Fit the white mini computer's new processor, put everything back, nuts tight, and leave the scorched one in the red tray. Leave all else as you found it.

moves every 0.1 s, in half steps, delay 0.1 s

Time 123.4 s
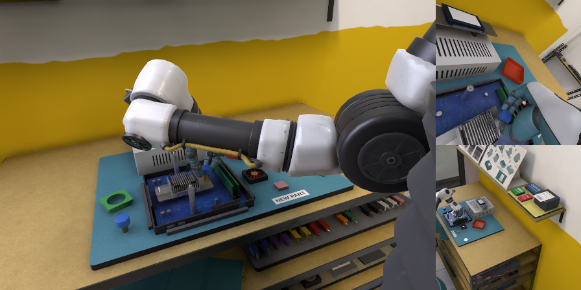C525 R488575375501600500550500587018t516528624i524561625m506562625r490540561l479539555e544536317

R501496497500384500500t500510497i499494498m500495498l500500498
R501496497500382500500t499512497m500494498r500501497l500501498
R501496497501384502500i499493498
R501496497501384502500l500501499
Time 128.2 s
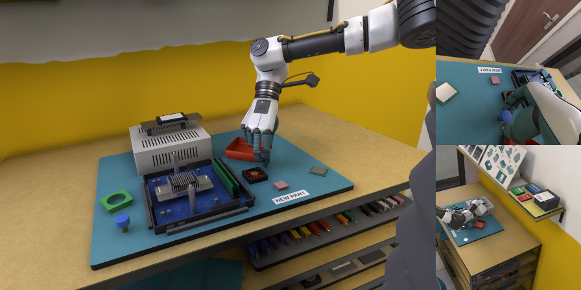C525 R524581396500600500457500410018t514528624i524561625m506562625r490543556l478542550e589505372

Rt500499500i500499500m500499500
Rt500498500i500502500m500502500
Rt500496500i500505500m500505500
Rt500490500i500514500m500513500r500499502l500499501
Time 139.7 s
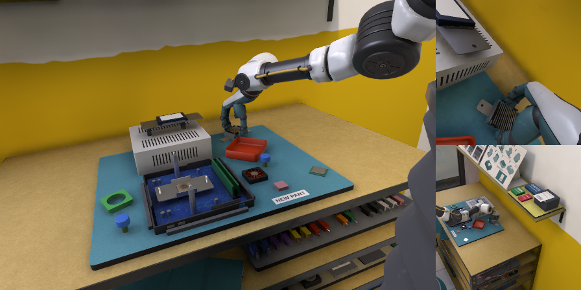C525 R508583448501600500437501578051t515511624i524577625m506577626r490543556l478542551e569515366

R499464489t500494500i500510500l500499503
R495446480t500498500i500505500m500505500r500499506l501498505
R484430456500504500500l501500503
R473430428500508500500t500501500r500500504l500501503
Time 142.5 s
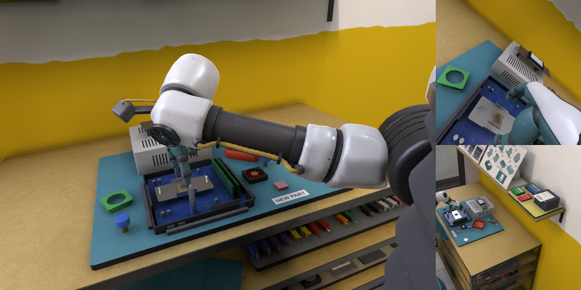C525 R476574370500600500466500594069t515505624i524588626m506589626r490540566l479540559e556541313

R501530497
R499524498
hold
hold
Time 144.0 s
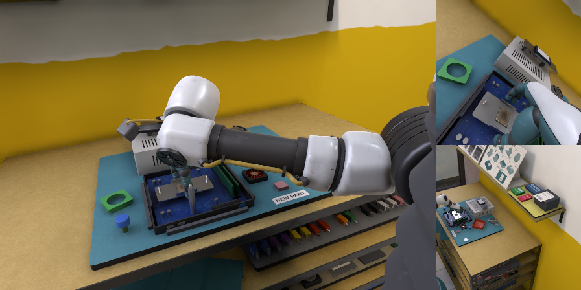C525 R476581370500600500466500594069t515505624i524588626m506589626r490540566l479540559e557541312

Rt500505500i500496500m500495500
hold
Rt500505500i500496500m500495500
Rt500504500i500496500m500495500
Rt500504500i500496500m500495500
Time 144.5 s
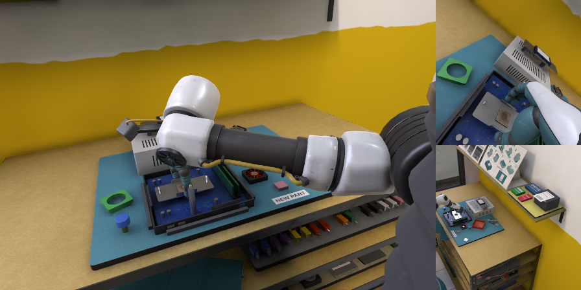C525 R476581370500600500466500594060t515509624i524585626m506584626r490540566l479540559e557541312

Rt500504500i500495500m500494500
Rt500499500i500495500m500499500
Rt500501500i500500499m500499499
Rt501508500i500498500m500496499r500500499l500500499
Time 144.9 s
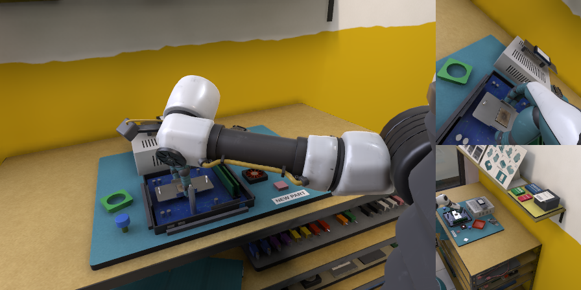C525 R476581370500600500466500594055t515510624i524580626m506580626r490540566l479540559e557541312

Rt501516498i499495499m500492498r500500497l500500497
Rt501519498i499492500m500491498
Ri499492499r500500497l501500497
Rt501518498i499490499m500489498r500500497
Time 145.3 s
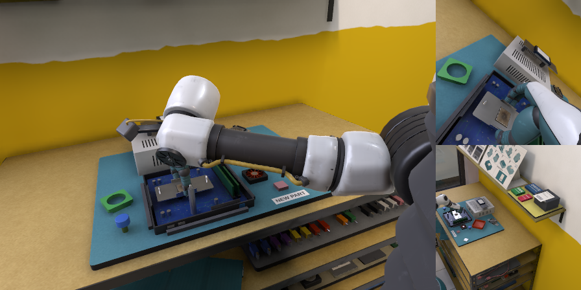C525 R476581370500600500466500594052t515513624i524580625m506580625r490540563l479540557e557541312

Rl501501498
Rr500500497l500500498
hold
Rr500501497l500500498
R501494497
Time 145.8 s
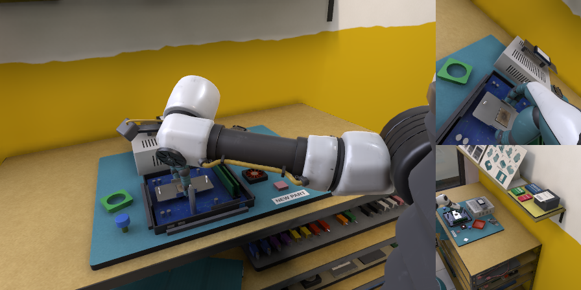C525 R476581370500600500466500594052t515513625i523580625m507579625r490540559l479540554e557541312

R501486497
R501474497i500491499r499501499l500501499
R501466497
R502462499
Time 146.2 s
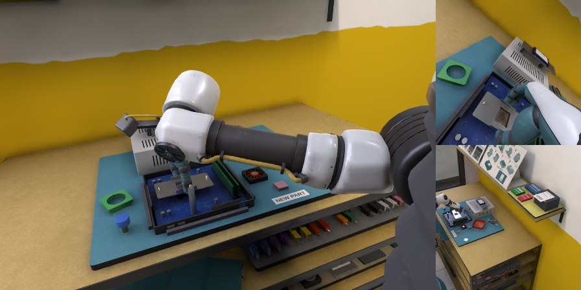C525 R476578370500600500465500594052t515513625i524580625m507579626r490541557l479541552e557541312

R509460504500506500500t501518497r500501499l500501499
R521458513500512500500
R546470529500522500500
R569486541499532498500
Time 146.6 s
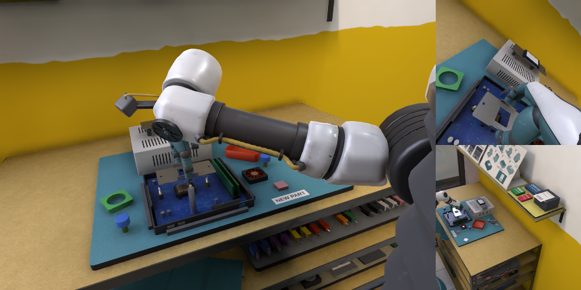C525 R479571372500600500471500596052t515512624i524579625m507579626r490542556l478542551e556541314

R583496550499540498500
R584496551502542499500
R584496551502542499500
R584496551500542500500
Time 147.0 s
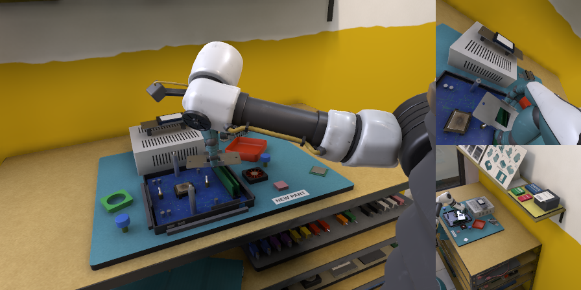C525 R495570382500600500497500600052t515512624i524579625m507579626r490542556l478542551e565541323

R581496551500542500500
R581498551502540499500
R581500551501540497500
R584502551499540498500
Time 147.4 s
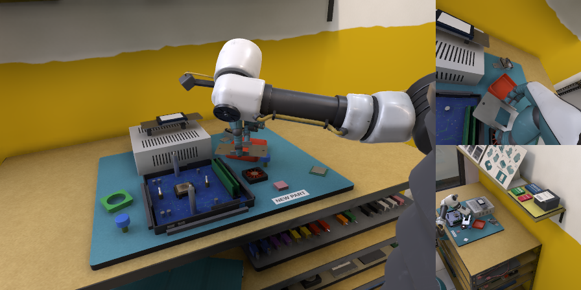C525 R511570392500600500525500597052t515512624i524579625m507579626r490542556l478542551e577537335

R584504551500542500500
R584506551500542500500
R581508551500542500500
R581506551499542498500
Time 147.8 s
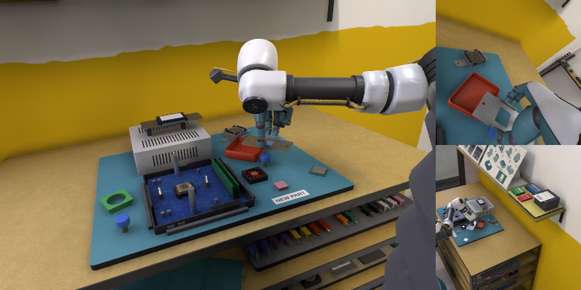C525 R528572403500600500552500586052t515512624i524579625m507579626r490542556l478542551e589529348

R582508552501542497500
R582508552502540499500
R581512551500540500500
R582514552500542500500
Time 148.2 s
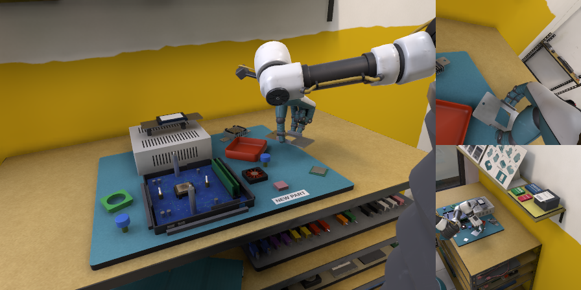C525 R545575413500600500573500568052t515512624i524579625m507579626r490542556l478542551e598516360

R582516552500542500500
R581516551500540500500
R570520543500536500500
R559524536502530499500
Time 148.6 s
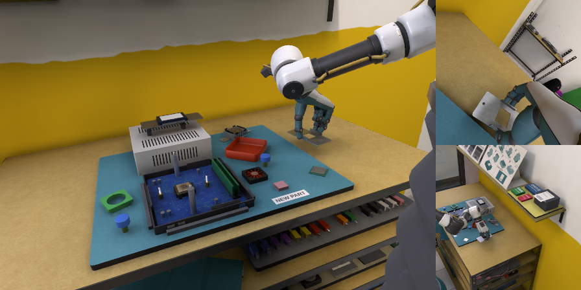C525 R561579424500600500589500545052t515512624i524579625m507579626r490542556l478542551e602504369

R534524520502518499500
R512518505
R499516498
R498516497
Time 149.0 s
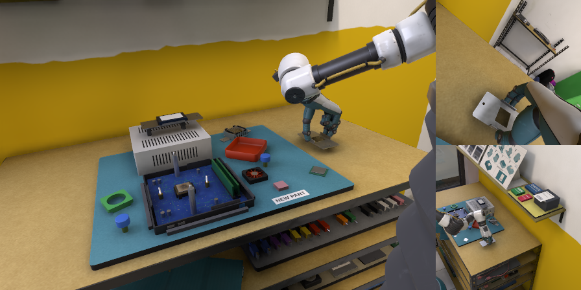C525 R567584428500600500594500535052t515512624i524579625m507579626r490542556l478542551e601506368

R498516497
R499514498
R499508498
hold
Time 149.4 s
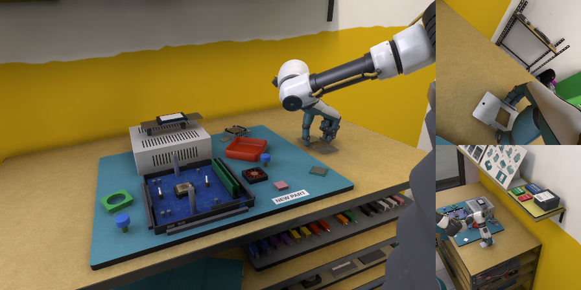C525 R567588428500600500594500535052t515512624i524579625m507579626r490542556l478542551e599511365

hold
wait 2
Rt501514498i499494499m499493498r500501500
R499494498t500505500i500498500m500497500
Rt500499500i500501500m500501500r500499500
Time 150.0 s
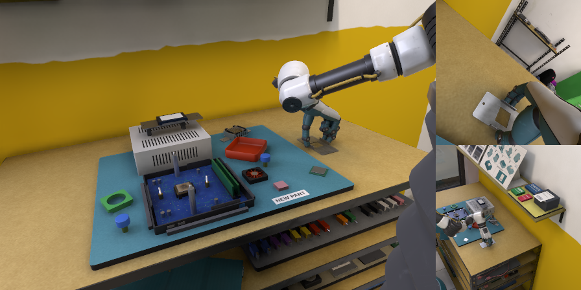C525 R567588428500600500594500535052t515512624i524580625m506579625r490542556l478542551e598511365

R499492498t500497500i500503500m500503500r500499500
R499490498t500497500i500504500m500504500
R499486498
R498476497t500499500m500502500r500499502l500499502
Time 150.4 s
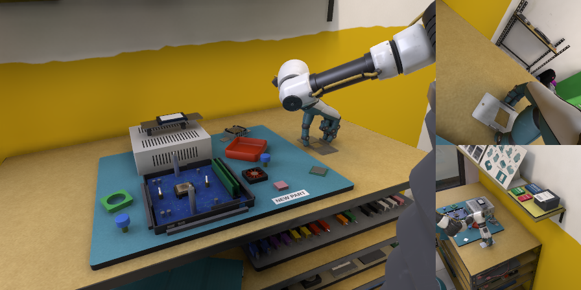C525 R567587428500600500594500535059t515509624i524583625m507583626r490542556l478542551e599510365

R499466498r500499503l500499503
R499472498t500501500r500499507l501498506
Rl500499504
Rr500500504l500500503
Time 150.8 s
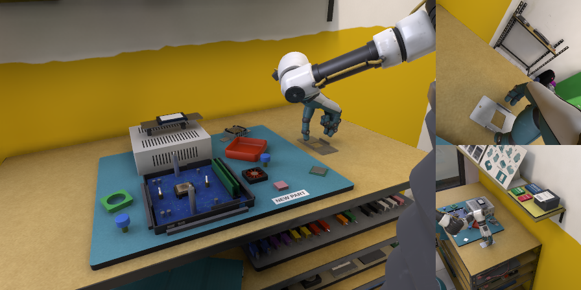C525 R567583428500600500594500535060t515509624i524584625m507584626r490540562l478540556e601505368

Rr500500502l500500502
Rr500500502
Rr500500502
hold
Rt500498501i499503501m499495498
Rt500491501i496511501m498481489
Rt500484500i494517500m499463468l501500501
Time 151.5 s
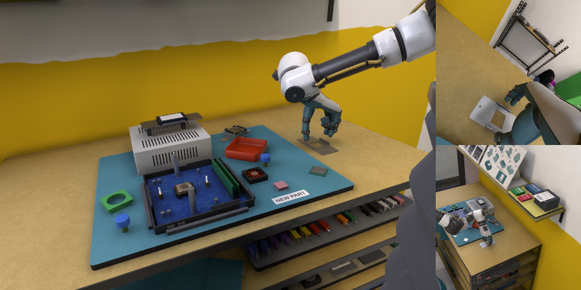C525 R567583428500600500594500535060t515509625i524585626m506583625r490540566l478540558e601505368

Rt500483498i493516497m500467460
Rt501488497i495510497m501482464l500499501
Rt500494498
Rm501499492
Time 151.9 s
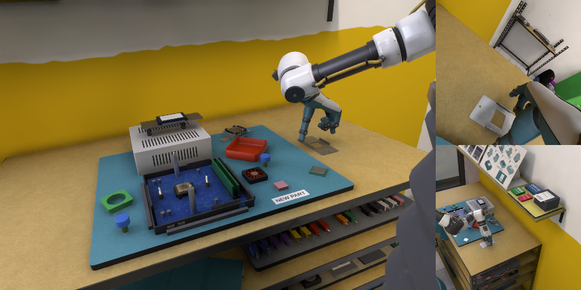C525 R567583428500600500594500535068t515490624i516604624m505544583r490540566l479540559e601505368

Rt500499500m501500497
Rl501500500
hold
Rt500505501i499496501
R477488483500488500500t500516501i499482498
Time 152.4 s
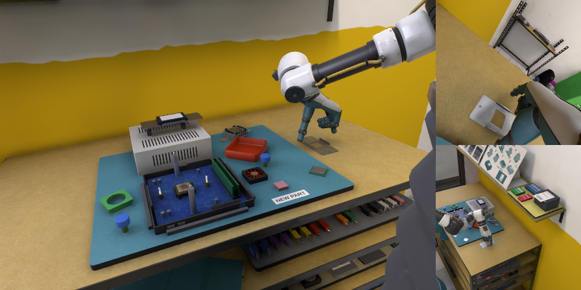C525 R567583428500600500594500535071t515488623i516606623m507543574r490540566l479539560e601505368

R447480463499474498500t500516500i500482497
R425472448499462498500t500513495i500485489
R417472446500460500500t500511488i501489485
R418472448502460499500t500511484i500496492
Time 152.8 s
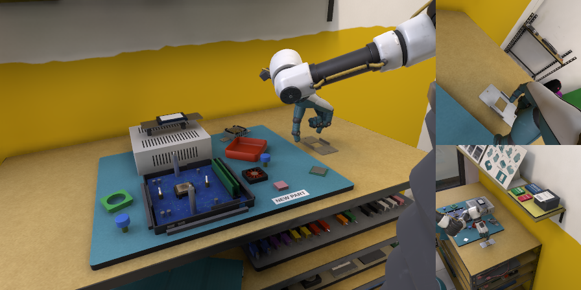C525 R557579421501600500586499551041t515507621i515583616m507543574r490540566l479539560e601508367

R417474446500460500500t500504491i501497494
R418474448500460500500t500502496i500500499
R418478448500460500500t500502501i501496499m500500499r500500499l500500499
R418484445502460499500t499500500i500499500m499500500r499500500l500501500
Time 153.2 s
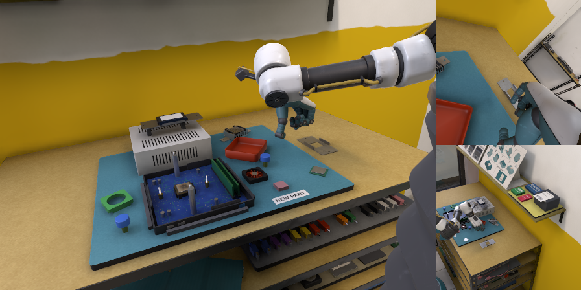C525 R541574411501600500569499573032t516514609i516579609m507543574r490540566l479539560e597517360

R418488445502460499500t500503500i501496499m500500499r500500499l500500499
R419490447502460499500t501507499i501494498m500500497r500500497l500500497
R419492449500460500500t501500498i500501499m500500499r500500499l501500500
R418494448500460500500t500498497m500500501r500500502l500500502
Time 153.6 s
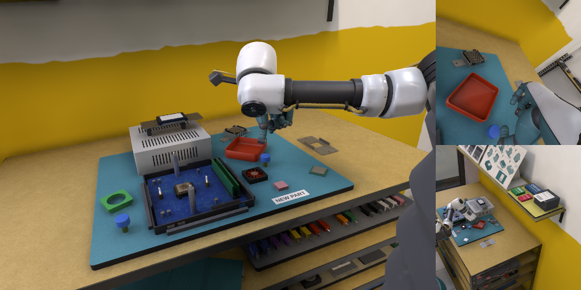C525 R525572400501600501546498589024t516519609i517573607m506543572r490540564l479539557e588530347

R419494447501460502500m500500502r500500502l500500502
R421494446501460502500t500499499r500500501
R422494447502460499500
R419492447502460499500
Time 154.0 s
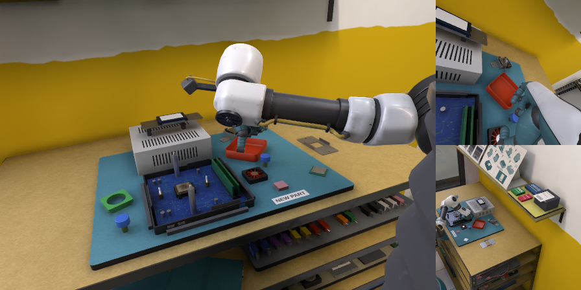C525 R508571390501600502520498598029t516516607i516577607m506543574r490540566l479539559e577537334

R419492447500462500500
R419492447501462502500
R419494447501460502500
R420494448501460502500
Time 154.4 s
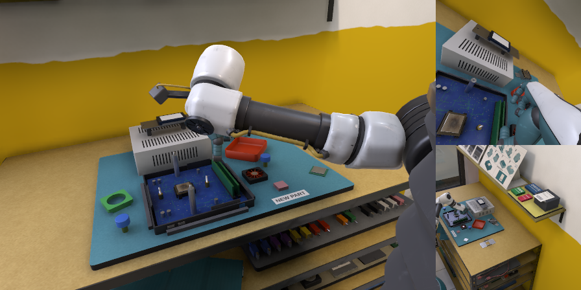C525 R492570380501600503493497600029t516516607i516577607m506543574r490540566l479539559e566541322

R423494449501460502500
R437504457501468502500
R457520469500478500500
R480538484500490500500
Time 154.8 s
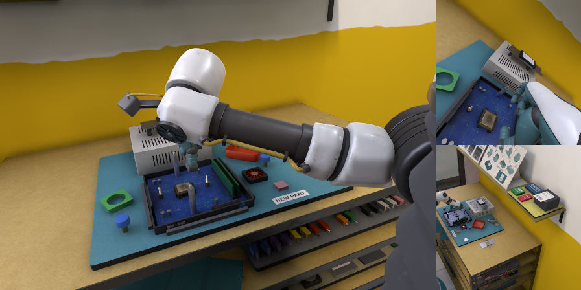C525 R478571371499600503469497595029t516516607i516577607m506543574r490540566l479539559e558541313

R493546492
R501538497
hold
hold
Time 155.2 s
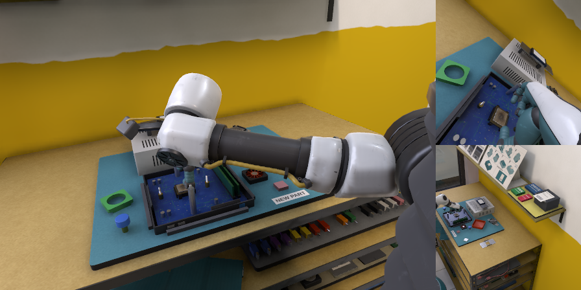C525 R476579370499600503466497594029t516516607i516577607m506543574r490540566l479539559e557541311

hold
R501508497
R499520498
R499528498
R499524498
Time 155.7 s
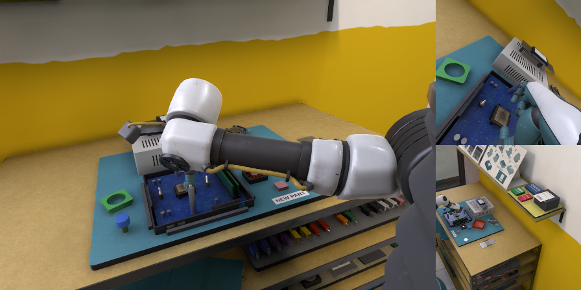C525 R476581370499600503466497594029t516516607i516577607m506543574r490540566l479539559e558541311

R501520497
R501516497
hold
hold
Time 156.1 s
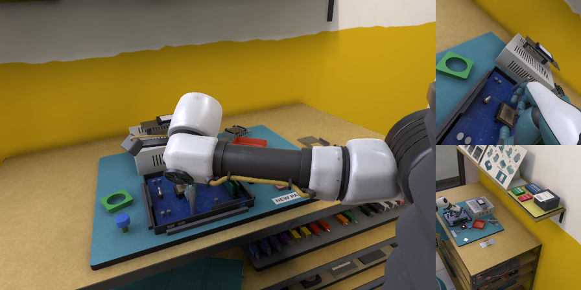C525 R476586370499600503466497594029t516516607i516577607m506543574r490540566l479539559e558541311

hold
Rt500505499i500495500
hold
Rt501505500i501495500
Rt501503500i501495500
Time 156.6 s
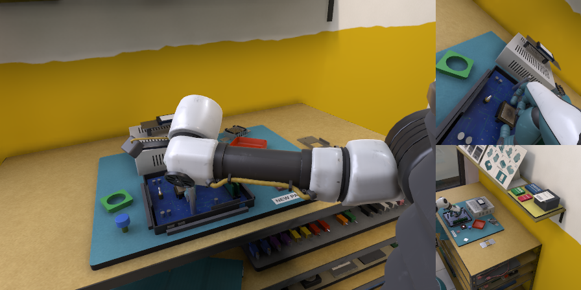C525 R476587370499600503466497594024t516520606i516574607m506543574r490540566l479539559e558541311

Ri501495500
Ri500495500
Rt500499500i500499500
Rt500501499i500498498m500500497r500500497l500500498
Rl501500497
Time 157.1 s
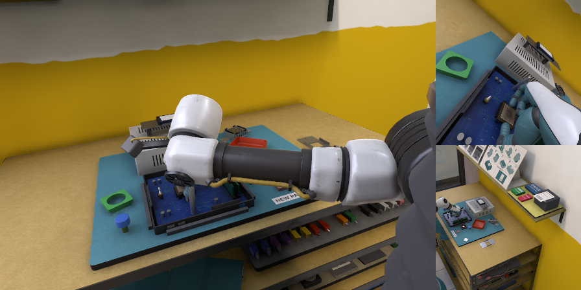C525 R476587370499600503466497594020t517521606i517569608m506543574r490540566l479539559e558541311

Rt500504499i501495499m500500497r500500497
Rm500500497r500500497l501501498
Rm500500497r500500497l500500498
Rm500500497r500500497l500500498
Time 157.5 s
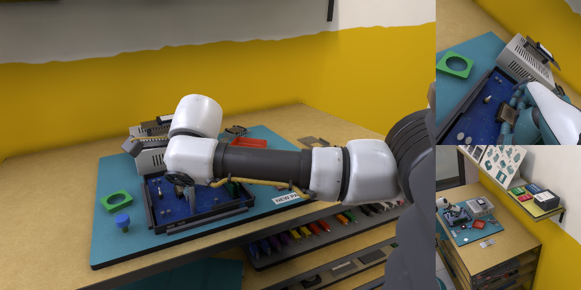C525 R476586370499600503466497594019t517523606i517570608m506543569r490540562l479540556e558541311

R499500498m500500497r500501497l500500498
R499496498m500500497l500501498
R499490498
R499484498
